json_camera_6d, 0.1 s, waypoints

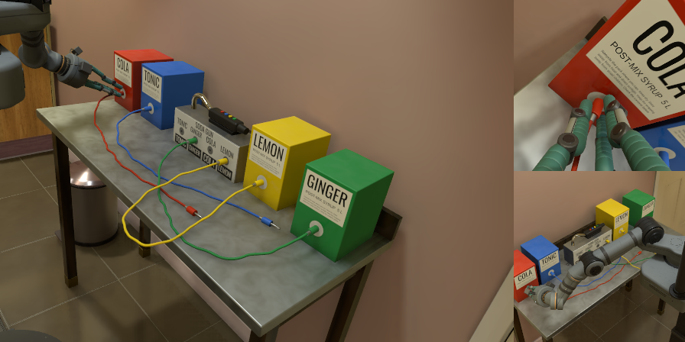R -509 -292 1511, 59 24 77, 49 -86 -11, 19. Camera 605, 15 -87 -47
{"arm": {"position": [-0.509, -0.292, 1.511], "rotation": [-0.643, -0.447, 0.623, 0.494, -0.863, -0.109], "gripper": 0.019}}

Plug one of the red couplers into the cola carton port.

{"arm": {"position": [-0.493, -0.295, 1.522], "rotation": [-0.642, -0.449, 0.621, 0.497, -0.861, -0.109], "gripper": 0.009}}
